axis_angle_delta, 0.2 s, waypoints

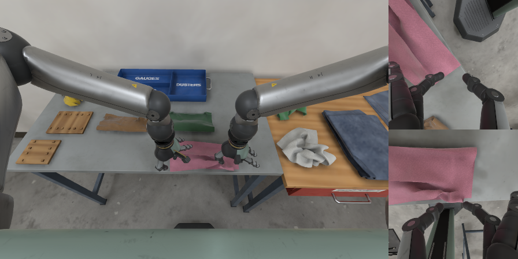R 406 -140 60, 0 0 -100, 1 -100 0, 37, tips 0 -28 145, 23 103 129, 0 27 147, -23 103 129. L 406 95 58, -1 0 -100, -79 62 0, 36, tips 0 28 145, 23 -101 131, 0 -26 146, -23 -103 129. Base. Head 0 54. Camera 128 0 670, 58 0 -81, 0 -100 0

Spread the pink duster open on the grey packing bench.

right position: -0.1 -0.1 1.1; rotation: -0.96 0.25 -0.11 0.5; gripper: 4.5; thumb: 0.0 -0.3 0.0; index: 0.0 -0.1 0.0; middle: 0.0 0.3 0.0; ring: 0.0 0.0 0.1
left position: -0.1 0.0 1.1; rotation: 0.82 0.56 0.11 0.2; gripper: 4.5; thumb: 0.0 0.5 0.0; index: 0.0 -0.2 -0.2; middle: 0.0 -0.5 0.0; ring: 0.0 0.0 0.0
base: 0.0 0.0 0.0
head: -0.1 0.0
